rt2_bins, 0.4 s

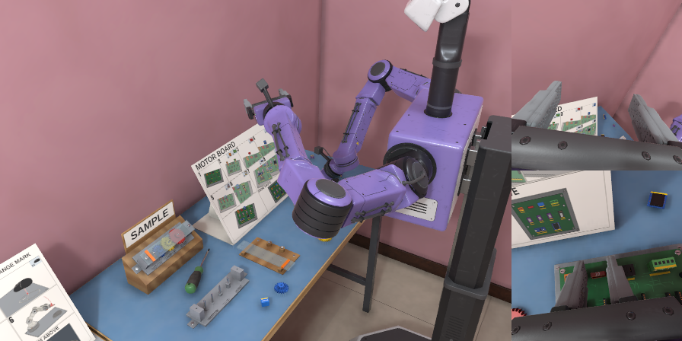R 475 -171 51, 64 -5 -77, -8 -100 0, 29. L 503 106 500, 67 -74 -7, -72 -67 18, 94. Base. Camera -113 1157 987, 46 -73 -51, -86 -51 -4

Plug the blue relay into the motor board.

0 128 122 158 128 128 128 165 132 137 101 130 138 144 0 128 128 128
